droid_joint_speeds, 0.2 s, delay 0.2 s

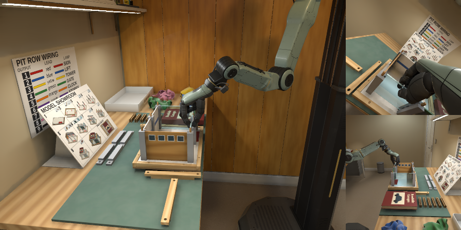R joints -37 14 97 -25 -80 36, 586 294 180, 5 -2 -100, 100 -4 5, 0, tips 19 48 148, 30 65 150, 7 65 150, -14 52 67. Torso joints 844. Base. Camera 575 1248 581, 9 -93 -36, -100 -8 -3

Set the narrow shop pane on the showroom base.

[0.00, -0.01, -0.06, -0.01, 0.06, 0.03, 1.00, -0.005, -0.031, 0.013, 0.001, 0.013, 0.004, 0.001, 0.014, 0.009, 0.000, 0.000, 0.000, 0.000, 0.000, 0.000, 0.00]
